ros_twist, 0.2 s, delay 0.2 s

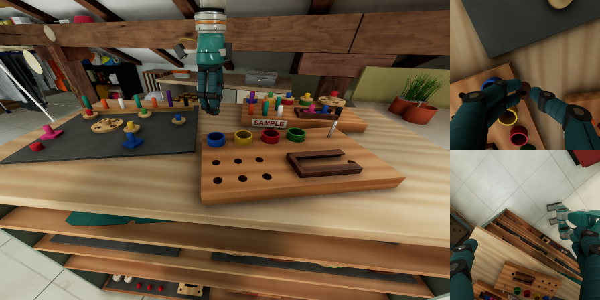R 360 -295 335, 0 1 -100, -98 21 0, 126, tips 0 -75 146, 12 74 147, -12 74 147. L 416 356 99, 0 0 -100, 88 48 0, 11, tips 0 15 145, 12 -13 147, -12 -14 146. Base. Head 46 36. Camera 169 63 239, 56 58 -59, 72 -70 0

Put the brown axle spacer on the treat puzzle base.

right_twist: {linear: {x: 0.000, y: 0.000, z: 0.000}, angular: {x: 0.00, y: 0.00, z: 0.00}}
right_gripper: {position: 0.126}
right_thumb: {thumb_x: 0.000, thumb_y: 0.000, thumb_z: 0.000}
right_index: {index_x: 0.000, index_y: 0.000, index_z: 0.000}
right_middle: {middle_x: 0.000, middle_y: 0.000, middle_z: 0.000}
left_twist: {linear: {x: 0.151, y: -0.186, z: 0.023}, angular: {x: -0.01, y: 0.01, z: 0.33}}
left_gripper: {position: 0.000}
left_thumb: {thumb_x: 0.000, thumb_y: 0.000, thumb_z: 0.000}
left_index: {index_x: 0.000, index_y: 0.000, index_z: 0.000}
left_middle: {middle_x: 0.000, middle_y: 0.000, middle_z: 0.000}
cmd_vel: {linear: {x: 0.000, y: 0.000}, angular: {z: 0.00}}
head: {pan: 0.00, tilt: 0.00}
